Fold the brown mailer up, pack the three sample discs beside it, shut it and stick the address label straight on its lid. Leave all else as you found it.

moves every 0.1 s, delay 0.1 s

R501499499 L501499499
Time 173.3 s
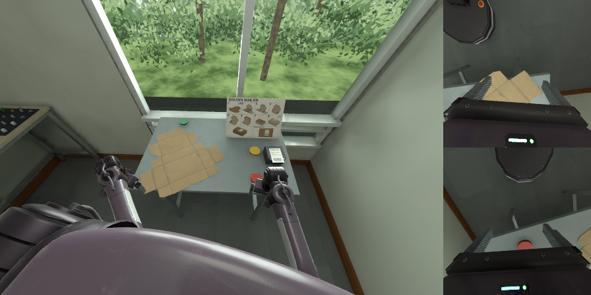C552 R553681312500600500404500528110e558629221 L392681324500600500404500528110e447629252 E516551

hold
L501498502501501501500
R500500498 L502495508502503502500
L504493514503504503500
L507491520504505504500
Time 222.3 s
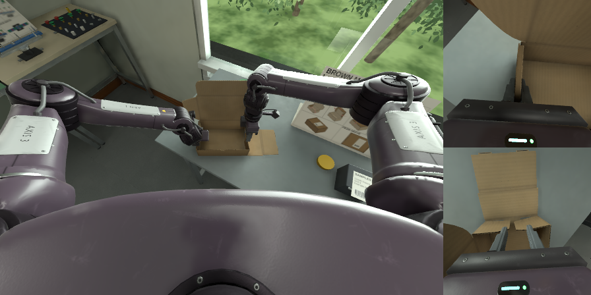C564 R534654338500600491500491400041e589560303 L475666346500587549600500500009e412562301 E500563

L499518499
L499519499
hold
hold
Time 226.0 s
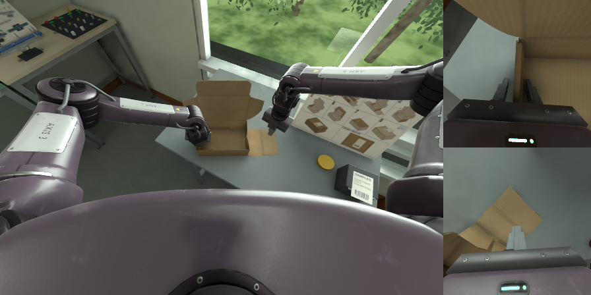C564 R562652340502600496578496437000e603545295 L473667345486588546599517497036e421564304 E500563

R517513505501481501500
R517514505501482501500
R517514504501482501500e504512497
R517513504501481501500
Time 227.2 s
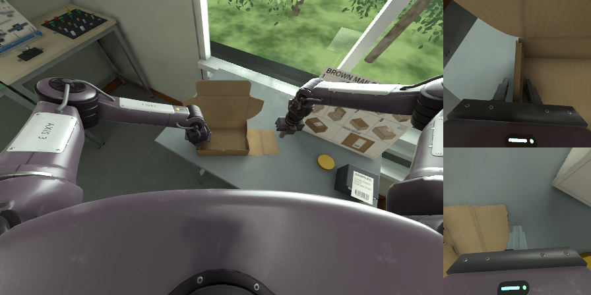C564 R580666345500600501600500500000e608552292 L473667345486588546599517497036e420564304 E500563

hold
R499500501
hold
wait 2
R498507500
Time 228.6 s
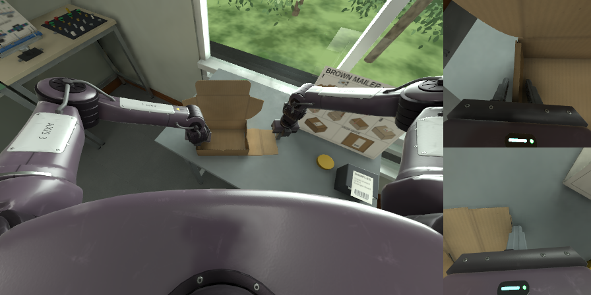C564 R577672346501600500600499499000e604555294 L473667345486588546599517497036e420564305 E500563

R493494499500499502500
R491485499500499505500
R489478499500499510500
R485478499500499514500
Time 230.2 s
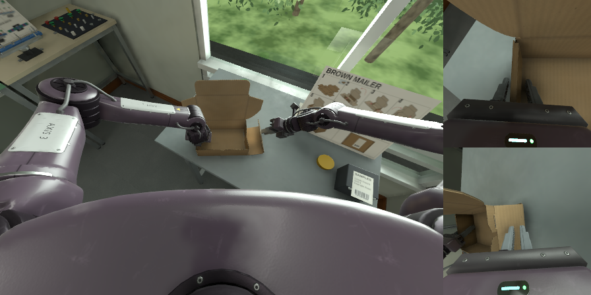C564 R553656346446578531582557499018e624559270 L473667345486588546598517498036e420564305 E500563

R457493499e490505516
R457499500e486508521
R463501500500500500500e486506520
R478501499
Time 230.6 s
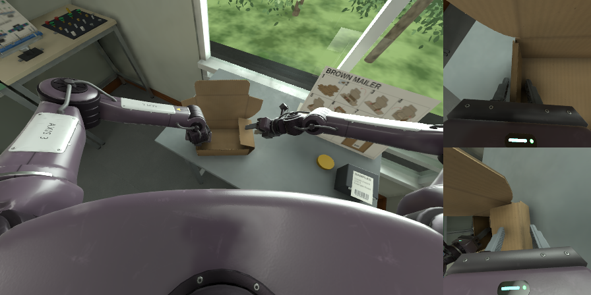C564 R536652346443573537579562500054e621561275 L473667345486588546599517498036e421564305 E500563

R493500499500500499500
R498503499500500492500
R497505499500500486500
R497505499500500483500
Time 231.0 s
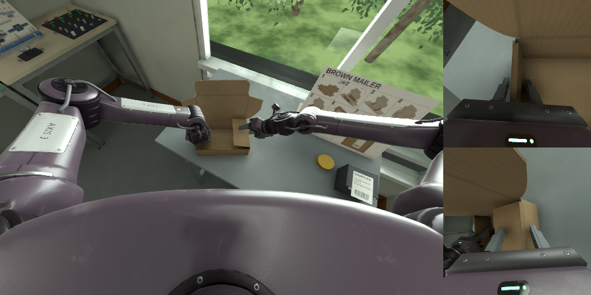C564 R530652346447576538582558499055e618561279 L473667345486588546598517498036e421564305 E500563

R498505499500500482500
R498506499500500482500
R499508500500500482500 L500503500
R500511500500500482500 L500490500
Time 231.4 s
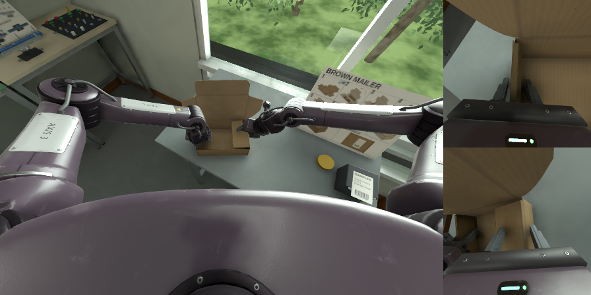C564 R529654346468587538594535500054e611559288 L474667345486588546599517498036e421564305 E500563

R501513500500500482481 L500474500
R503517498500500483500e466502523 L500463501
R507519496501500484460 L500461499
R512516497507500489464 L500462499
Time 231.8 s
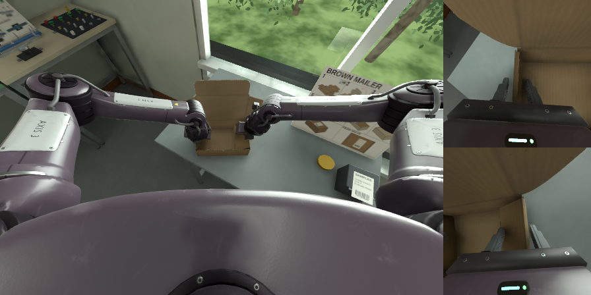C564 R530660345491592538599510500049e599559297 L474658345485587548599517499036e419560304 E500563

R514510498512500496500 L500466499
R512507498508501499500 L500479499
L501493500
hold
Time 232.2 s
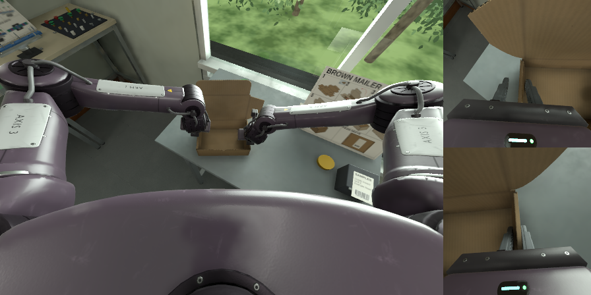C564 R535664345500587549600500500016e598561298 L474644345485586549599517499036e417554304 E500563

hold
L500500499
hold
R501502499500500500500
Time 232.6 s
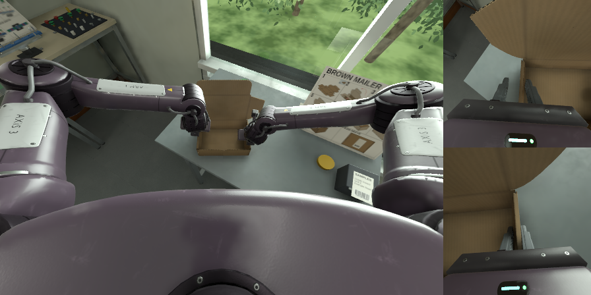C564 R535664345500587549600500499015e598561297 L474644345485586549598517499036e417554304 E500563

L500499499
hold
hold
R501502499500500500497
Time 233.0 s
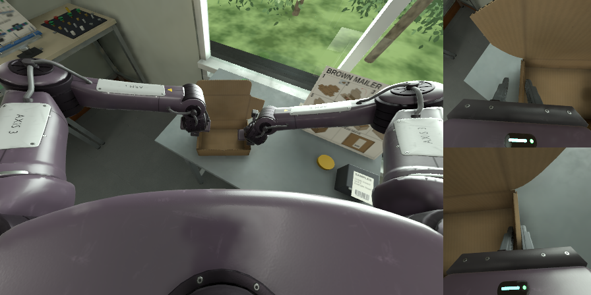C564 R535664345500587549600500500015e598561297 L474644345485586549598517499036e417554304 E500563

hold
hold
R501502499499500500497
R501503499499500500497
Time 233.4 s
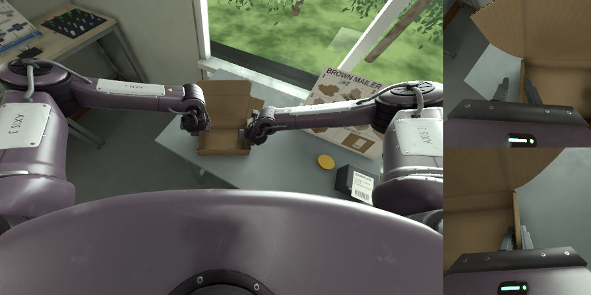C564 R535664345500587549600500500014e598561297 L474644345485586549598517499036e417554304 E500563

R501506499500500500497
R501510499500500500497
R500513499499500500497
R500516499
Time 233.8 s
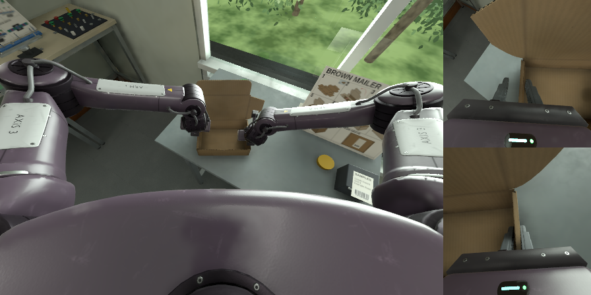C564 R535665346500587549600500500013e598562298 L474644345485586549598517499036e417554305 E500563

R500518500500500500497
R500520500
R500518501503499500497
R501517501
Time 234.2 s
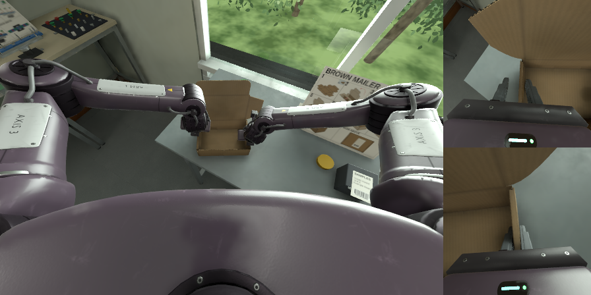C564 R535667346500589546600500499012e597563299 L474644346485586549598517499036e417554305 E500563

hold
R501516501504499500525
hold
hold
hold
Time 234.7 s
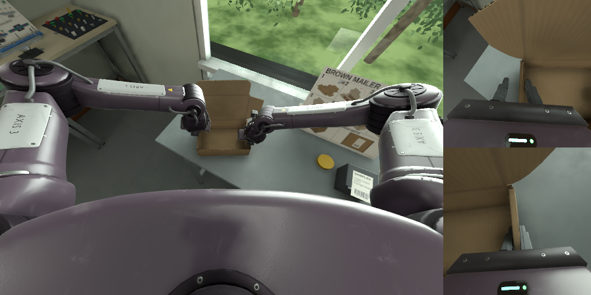C564 R535667346500589545600500499011e597563299 L474644346485586549598517499036e417554306 E500563

hold
hold
R501514503507500499500
R503513503507500495500
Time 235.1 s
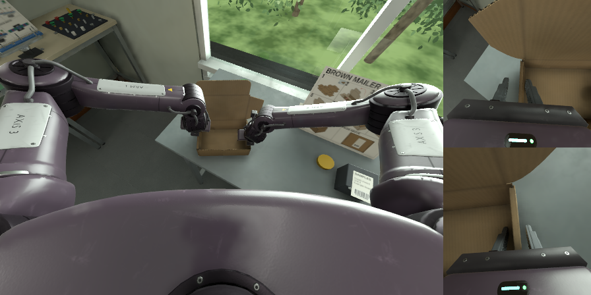C564 R535668345500590543600500500036e597563299 L474644346485586549598517499036e417554305 E500563

R505512503507500490500
R505510503507500488500
R504510503507500489500 L500500500
R503511503507500493500
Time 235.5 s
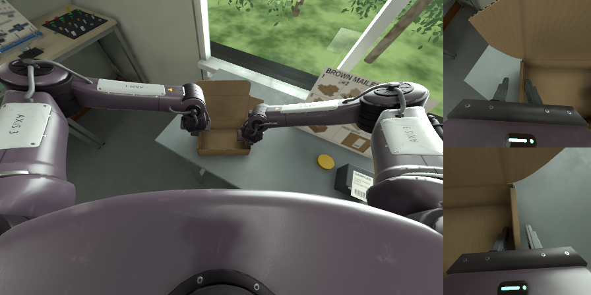C564 R537668345510590543599489501036e592564301 L474644346485586549598517499036e417554305 E500563

R501512502
R501513502
hold
hold
R498508502506501504500
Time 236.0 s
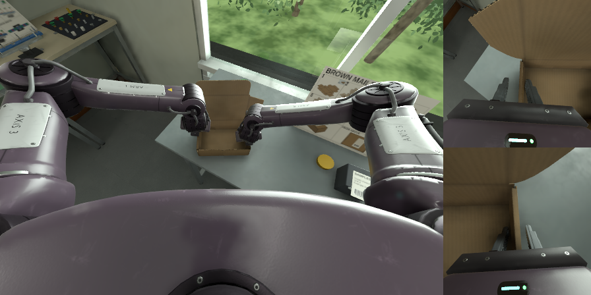C564 R537668346514589544599483502036e589565302 L474644346485586549598517499036e417554305 E500563

R496504503506501509500
R496500503506501511500
R496497503506501510494
R498497503505500506500
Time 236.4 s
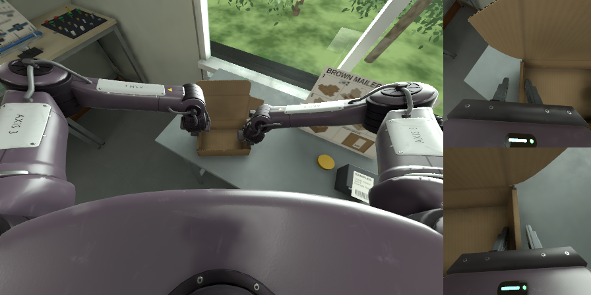C564 R535666345503589545600496501036e595563299 L474644345485586549598517499036e417554304 E500563

hold
hold
hold
R500501499501500501494
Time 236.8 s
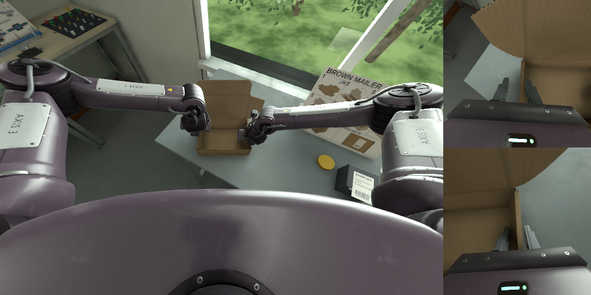C564 R535666345500588548600499502030e598562297 L474644345485586549598517499036e417554304 E500563

hold
R501501499501500500494
hold
R500501499501500500494
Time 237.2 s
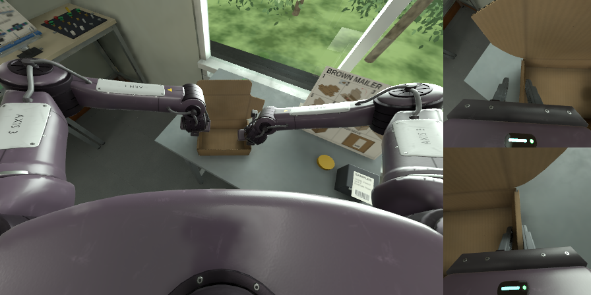C564 R535666345500588548600500501019e598562297 L474644345485586549598517499036e417554304 E500563

hold
R500501499501500500496
hold
R500501500501500500497
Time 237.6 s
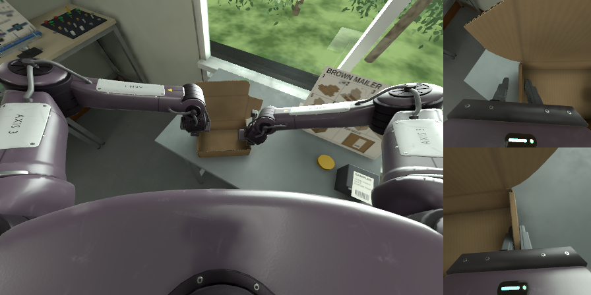C564 R535666345500588548600500501010e598562297 L474644345485586549598517499036e417554304 E500563

hold
R500501500501500500497
hold
R500501500501501500500
Re497500502
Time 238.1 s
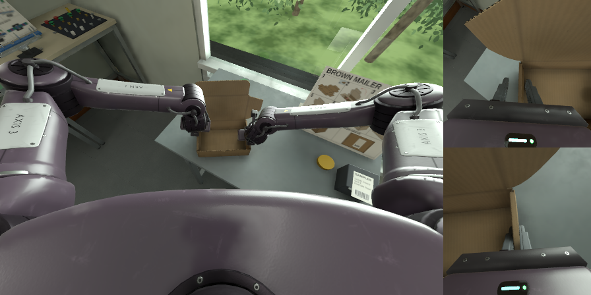C564 R535666345499588548600500502009e598562297 L474644345485586549598517499036e417554304 E500563

hold
hold
R500505500
R500508499
R500511499
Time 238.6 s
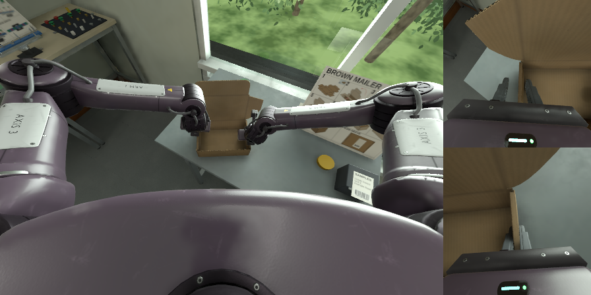C564 R535666346499588548600500502009e598562298 L474644345485586549598517499036e417554304 E500563

R500515499
R500518499
R500521499
R501520499501501500504
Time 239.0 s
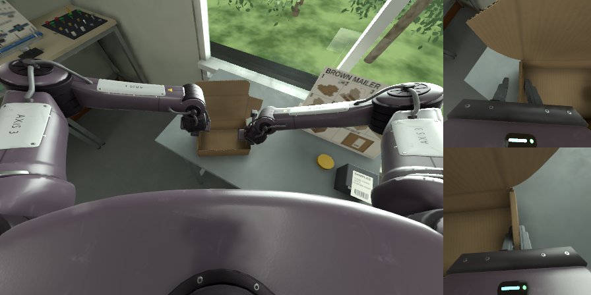C564 R535667347499588548600500502010e597562299 L474644346485586549598517499036e417554305 E500563

hold
hold
hold
hold
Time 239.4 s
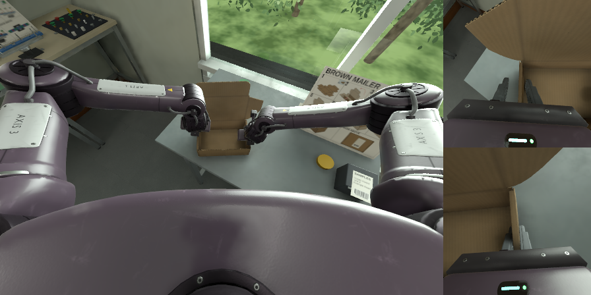C564 R535667347499589546600500502009e597563299 L474644346485586549598517499036e417554306 E500563

hold
hold
R500517501504501500527
hold
R500515501
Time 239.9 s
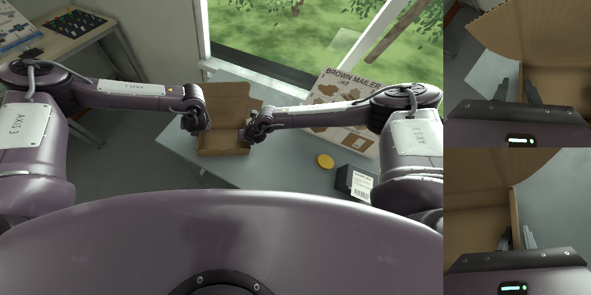C564 R535668346499590544600500502030e597563299 L474644346485586549598517499036e417554305 E500563

R500514502506501500500
R500503502 L493500501498503500500
R500482502 L481500503493510501500
R500461502e509482497 L472500504490514501500
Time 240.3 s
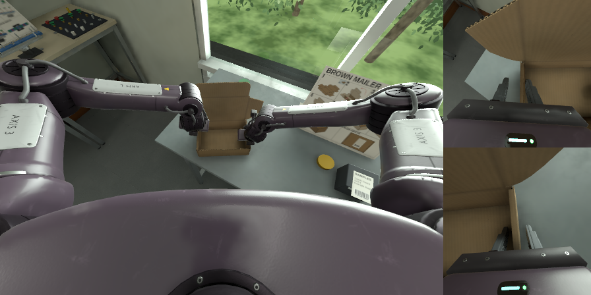C564 R535667345499590544600500502036e596562298 L471644346487587547598518495036e415553304 E500563

R498448500e509476497 L469499502490516501500
R507455496502503500540e511479495 L470498501490516501500
R521471492500508501540 L471498502489516501500
R533488489499513502540 L473496504489516501500
